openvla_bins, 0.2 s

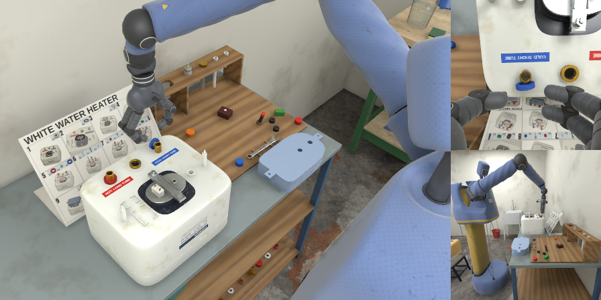R -216 -50 1259, 0 75 67, -75 44 -49, 47, tips 0 -36 158, 15 34 160, -15 34 160. Base. Camera 1113, 7 -71 -70

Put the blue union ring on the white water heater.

128 128 128 128 126 127 79 128 128 128 128 128 128 128 128 128 128 128 128
